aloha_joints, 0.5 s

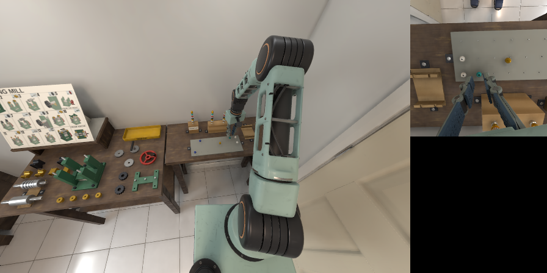R joints 9 48 6 96 -8 37 -19, 555 -42 55, 0 0 -100, -34 94 0, 24. Torso joints 414. Base. Camera -5 134 733, 62 -1 -79, -2 -100 0
[0.162, 0.836, 0.111, 1.670, -0.135, 0.639, -0.327, 0.17, 0.414, 0.000, 0.000, 0.000]

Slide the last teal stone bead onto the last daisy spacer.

[0.156, 0.878, 0.104, 1.670, -0.140, 0.593, -0.322, 0.15, 0.414, 0.000, 0.000, 0.000]
